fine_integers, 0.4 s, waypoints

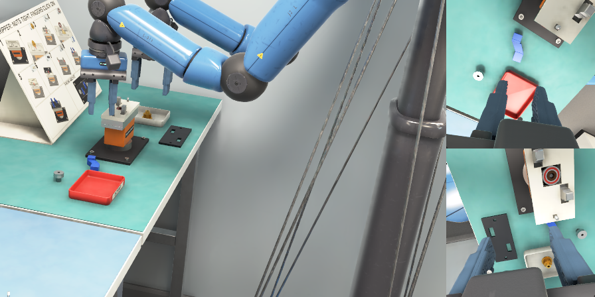R 507 -63 1012, 2 0 -100, 100 -1 2, 68. L 560 139 1014, 0 0 -100, -94 -34 0, 32. Base. Camera 120 1462 1541, 11 -91 -39, -98 -17 12
50679,-6342,101199,22229,22024,271,6754,56047,13914,101441,25732,-18014,45,3234,0,0,0

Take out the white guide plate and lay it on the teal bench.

55444,-593,101214,22285,22101,11,6754,55961,14952,101392,25753,-18035,-10,3234,-4,-8,-4
